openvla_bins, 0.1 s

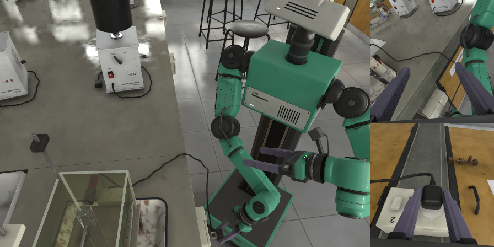R 130 406 965, -51 66 55, 12 69 -71, 35. L 195 90 720, -72 -8 69, 68 -28 68, 80. Camera 1665, 1 -72 -70

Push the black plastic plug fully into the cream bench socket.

126 128 128 128 128 128 79 128 128 128 128 128 128 255
